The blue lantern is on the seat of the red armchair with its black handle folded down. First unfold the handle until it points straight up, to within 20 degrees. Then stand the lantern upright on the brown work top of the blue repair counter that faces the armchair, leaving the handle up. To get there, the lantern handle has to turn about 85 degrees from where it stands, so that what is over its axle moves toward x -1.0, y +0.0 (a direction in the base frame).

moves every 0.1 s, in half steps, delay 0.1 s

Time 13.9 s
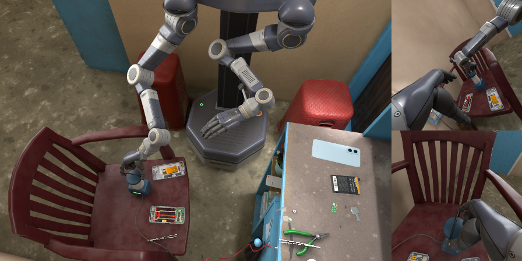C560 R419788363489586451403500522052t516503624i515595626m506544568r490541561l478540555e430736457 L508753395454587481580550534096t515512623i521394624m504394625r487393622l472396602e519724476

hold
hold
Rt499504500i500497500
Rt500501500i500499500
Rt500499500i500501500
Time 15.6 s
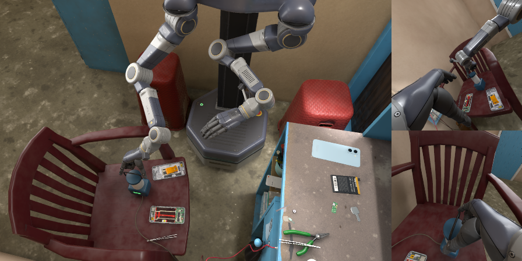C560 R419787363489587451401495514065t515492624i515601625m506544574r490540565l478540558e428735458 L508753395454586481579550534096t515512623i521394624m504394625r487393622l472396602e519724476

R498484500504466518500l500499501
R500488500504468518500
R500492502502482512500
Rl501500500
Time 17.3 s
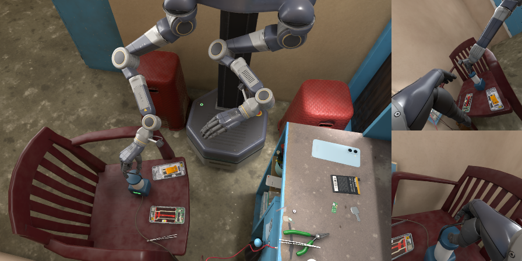C560 R419783363489587451428460444020t515520625i515567626m506544574r490540566l479539560e415724471 L508753395454587481580550534096t515512623i521394624m504394625r487393622l472396602e519724476

R500498500504468518500t500502499i500497499e484472508
R502498500504470516500t500507498i501492498m500500499r500501499l500500499
R502498502502472514500t500502500i499500500m500500501r500501500l500499500
R502498502502476512500t500505499i500497499m500500499l500500499
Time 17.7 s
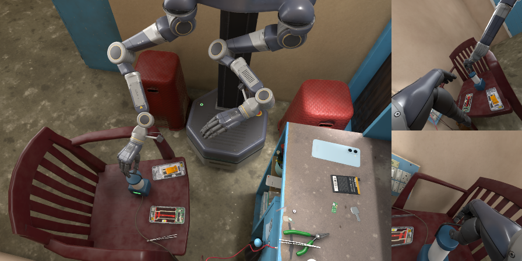C560 R419783363489587451449453427008t515528624i516559625m506544574r490540565l479539559e412718473 L508752395454586481579550534096t515512623i521394624m504394625r487393622l472396602e519724476

R500496502502484510500t501509498i501493498m500500497r500500498l500500498
R502498500502490506500t500499500i500501500m500500501r500500501l500500501
Rt500502500i500499500m500500501r499500500l501500500
R502498500500498500500t500507498i501495498m500500497r500500497l500501498
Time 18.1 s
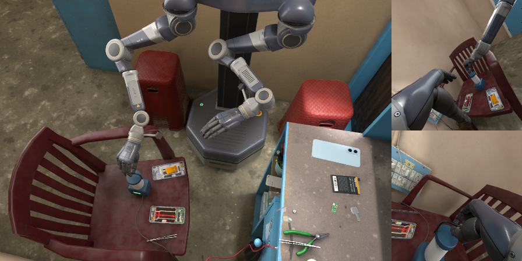C560 R419783363490587451463451421000t516535623i516555624m506544572r490540565l479539558e411716475 L508753395454586481580550534096t515512623i521394624m504394625r487393622l472396602e519724476

Rt501510497i502491497m500500497r500500497l501500497
Rt500496502i499507502m500500502r500500502l500500502
Ri498511503m500500502r500500502l500500502
Rt499493503i498510503m500500502r500500502l500500502
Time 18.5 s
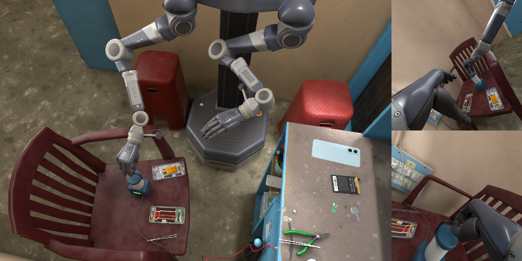C560 R419784363490587452464451420000t516538623i517553623m506544572r490540563l479539557e411716475 L508753395454587481580550534096t515512623i521394624m504394625r487393622l472396602e519724476

Rt499498501i499503501m500500501r500500501
Rt500507500i501495500
Rt500509499i501493500
Rt500508499i500493499
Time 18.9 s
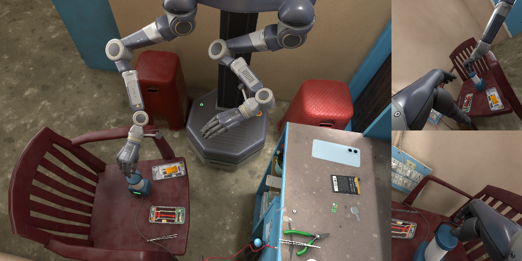C560 R419783363490587451464451420004t515534625i516561626m506544574r490540566l479539559e411716475 L508753395454587481580550534096t515512623i521394624m504394625r487393622l472396602e519724476

Rt500506500i500494500
Rt500502499i500497499
Rt501506497i501493497m500500499r500500499l500500499
Rt501511495i502488494m500500497r500500497l500500497
